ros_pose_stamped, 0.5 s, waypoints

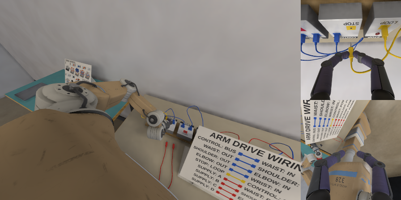R 316 -299 1280, -20 36 -91, -57 -80 -19, 28, tips 0 -23 146, 0 22 146. L 417 310 953, 75 33 -57, -42 91 -2, 6, tips 0 12 144, 0 -10 144. Base. Head 50 44. Camera 69 62 1526, 46 56 -69, 77 -64 0
right_pose: {position: {x: 0.3157, y: -0.2992, z: 1.2800}, orientation: {x: -0.937, y: 0.280, z: 0.152, w: 0.147}}
right_gripper: {position: 0.0285}
right_thumb: {thumb_x: 0.0000, thumb_y: -0.0229, thumb_z: 0.1461}
right_index: {index_x: 0.0000, index_y: 0.0222, index_z: 0.1464}
left_pose: {position: {x: 0.4168, y: 0.3098, z: 0.9525}, orientation: {x: -0.195, y: 0.863, z: 0.090, w: 0.457}}
left_gripper: {position: 0.0058}
left_thumb: {thumb_x: 0.0000, thumb_y: 0.0123, thumb_z: 0.1437}
left_index: {index_x: 0.0000, index_y: -0.0102, index_z: 0.1442}
base: {forward: 0.0000, left: 0.0000, turn_left: 0.000}
head: {pan: 0.874, tilt: 0.759}

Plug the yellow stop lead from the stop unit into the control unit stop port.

right_pose: {position: {x: 0.3154, y: -0.2991, z: 1.2800}, orientation: {x: -0.936, y: 0.277, z: 0.152, w: 0.153}}
right_gripper: {position: 0.0283}
right_thumb: {thumb_x: 0.0000, thumb_y: -0.0228, thumb_z: 0.1461}
left_pose: {position: {x: 0.4160, y: 0.3104, z: 0.9514}, orientation: {x: -0.196, y: 0.863, z: 0.091, w: 0.456}}
left_gripper: {position: 0.0000}
left_thumb: {thumb_x: 0.0000, thumb_y: -0.0166, thumb_z: 0.1261}
left_index: {index_x: 0.0000, index_y: 0.0296, index_z: 0.1148}
base: {forward: -0.0001, left: 0.0003, turn_left: -0.001}
head: {pan: 0.871, tilt: 0.760}
